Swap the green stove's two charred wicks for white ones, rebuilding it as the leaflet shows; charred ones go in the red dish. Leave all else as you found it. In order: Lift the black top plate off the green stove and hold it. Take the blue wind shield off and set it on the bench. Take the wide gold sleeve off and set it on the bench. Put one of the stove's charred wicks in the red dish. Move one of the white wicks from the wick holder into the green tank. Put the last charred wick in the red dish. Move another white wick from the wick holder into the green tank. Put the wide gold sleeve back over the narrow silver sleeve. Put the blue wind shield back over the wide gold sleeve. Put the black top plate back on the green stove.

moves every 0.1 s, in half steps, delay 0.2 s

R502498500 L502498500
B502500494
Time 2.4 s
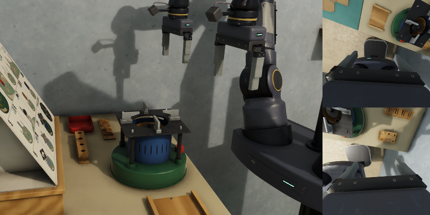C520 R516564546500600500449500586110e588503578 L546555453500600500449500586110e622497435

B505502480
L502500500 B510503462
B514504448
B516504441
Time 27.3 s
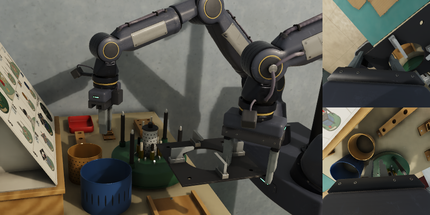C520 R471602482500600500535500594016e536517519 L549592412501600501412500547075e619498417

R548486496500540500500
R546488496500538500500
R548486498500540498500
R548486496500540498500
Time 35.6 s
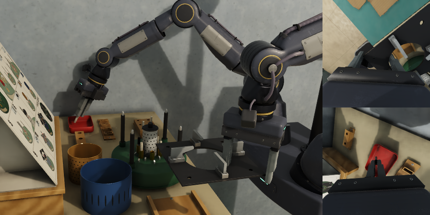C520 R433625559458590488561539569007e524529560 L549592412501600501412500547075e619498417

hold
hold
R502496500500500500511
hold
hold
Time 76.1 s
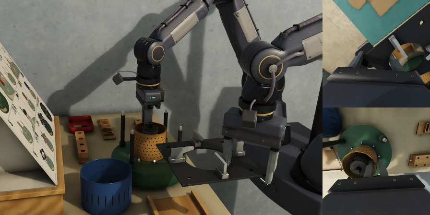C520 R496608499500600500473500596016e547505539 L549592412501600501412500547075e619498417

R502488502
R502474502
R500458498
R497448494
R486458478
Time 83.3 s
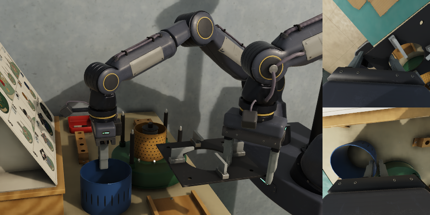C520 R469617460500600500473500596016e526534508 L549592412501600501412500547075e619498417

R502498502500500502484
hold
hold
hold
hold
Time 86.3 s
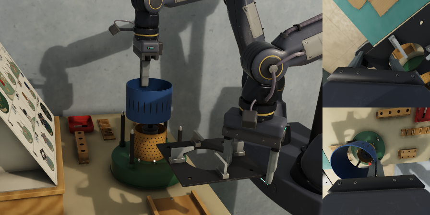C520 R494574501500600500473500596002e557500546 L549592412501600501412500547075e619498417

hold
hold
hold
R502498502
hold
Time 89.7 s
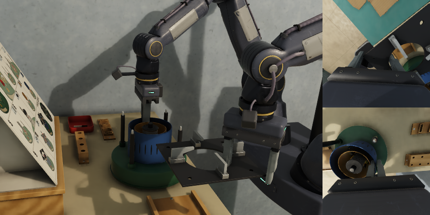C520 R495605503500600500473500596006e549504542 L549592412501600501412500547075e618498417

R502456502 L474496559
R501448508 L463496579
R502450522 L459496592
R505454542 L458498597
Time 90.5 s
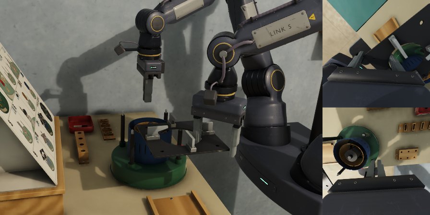C520 R496587516500600499473501596006e560500553 L534592444501600501412500547075e600497425

R508460596 L456498597
R510462592 L457496595
R510464583 L460496588
R508470572 L466496575501502504500
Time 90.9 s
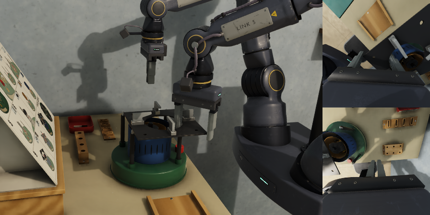C520 R497579536500600499473501596006e569499562 L524593465501600501412501547075e588499436

R507480550 L476496551
R505488528 L486496527
L495496509
L500496502
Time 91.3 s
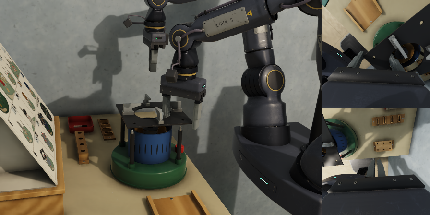C520 R498575548500600499473501596006e573499565 L518593477500600500412500548075e581502443

R504498497
hold
hold
hold
hold
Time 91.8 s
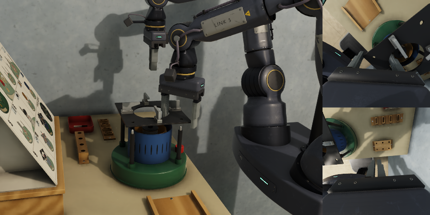C520 R498575548500600499473501596006e573499565 L518593477500600500412500548075e581502443

hold
hold
R501498496 L502496498
L503496495
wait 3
R504498499500500500540 L500508502
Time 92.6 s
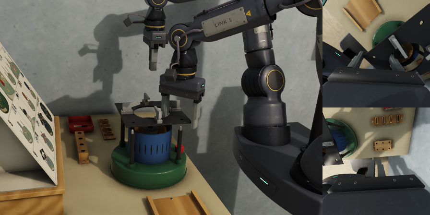C520 R498575548500600499473501596006e573499565 L518593477500600500412500548075e581502443

R504498499500500500540 L500520502
R502498498500500500540 L500524500
R502498498500500500540 L502520500
R504498497500500500540 L502518500
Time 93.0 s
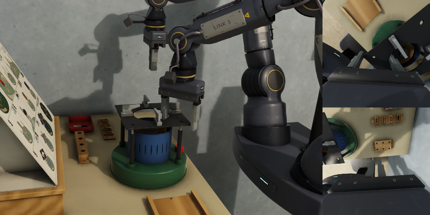C520 R498575548500600499473501596022e573499565 L518596477500600500412500548075e580502444

R504498499500500500540 L502514500
R502498500500500500540 L502508498
R502498500500500500540
hold
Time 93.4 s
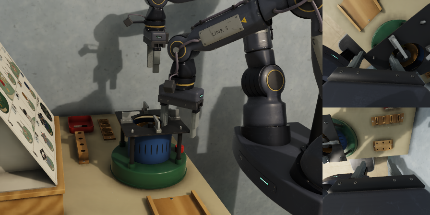C520 R498574548500600499473501596078e573499565 L518600477500600500412500548075e578503445

hold
hold
hold
L502496500
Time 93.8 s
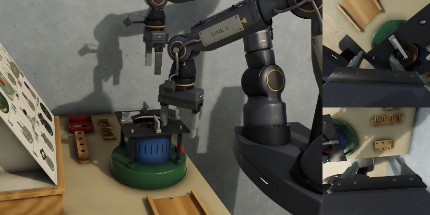C520 R498575548500600499473501596110e573499565 L518600477500600500412500548075e578503445

hold
hold
hold
L502500498500500500514
L502502498
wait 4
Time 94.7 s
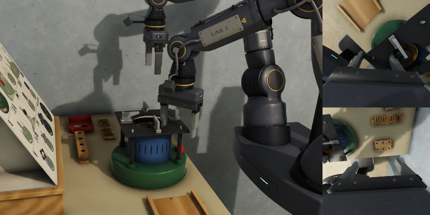C520 R498574548500600499473501596110e573499565 L518600477500600500412500548088e578503445

L504496499
L504482499
L502466500
L502446500
L504436497
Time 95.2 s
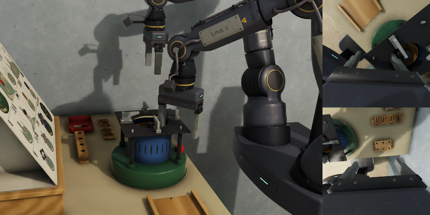C520 R498574548500600499473501596110e573499565 L518598477500600500412500548089e580502444

L511436492
L523442480
L542448458
L557454443
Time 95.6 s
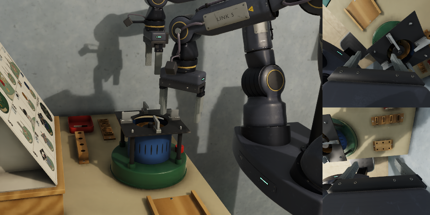C520 R498574548500600499473501596110e573499565 L519585476500600500412500548089e586500441

L566458436
L562464438
L545476456
L528486473
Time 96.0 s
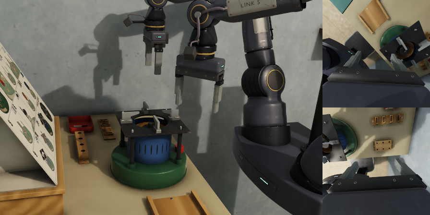C520 R498574548500600499473501596110e573499565 L531575465500600501412499548089e601496430

L512494490
hold
hold
L502498500
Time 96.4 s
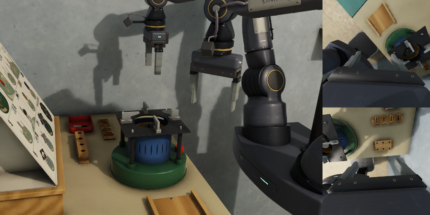C520 R498574548500600499473501596110e573499565 L536573460500600500412500548089e605496428

hold
hold
hold
hold
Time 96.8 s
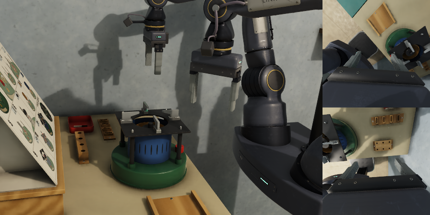C520 R498574548500600499473501596110e573499565 L536573460500600500412500548089e605496428

hold
hold
hold
hold
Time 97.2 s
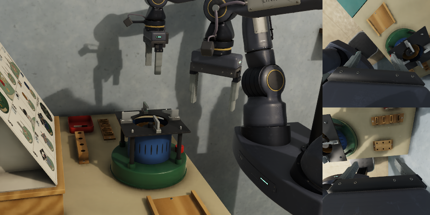C520 R498574548500600499473501596110e573499565 L536573460500600500412500548089e605496428

done
